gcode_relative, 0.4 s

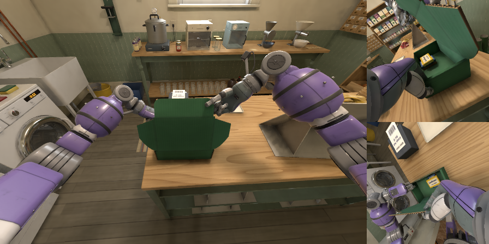R 469 -82 1110, -40 91 -10, 26 1 -97, 0, tips 14 32 124, 18 46 122, 7 43 71, -10 40 63. L 511 111 925, -13 -13 -98, -4 99 -13, 0, tips 16 -36 124, 17 -54 125, 7 -46 63, -10 -42 56. Base. Head 0 46. Camera 139 0 1373, 70 0 -72, 0 -100 0

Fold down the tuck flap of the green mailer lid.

T1 G91 G1 X-4.6 Y-0.3 Z-20.1 A-0.5 B18.2 C-3.5 S0.0
T1 M100 (thumb) 1.0 4.3 -2.0
T1 M100 (index) -0.1 0.0 0.4
T1 M100 (middle) 0.0 0.0 -3.7
T1 M100 (ring) 0.0 0.0 -2.8
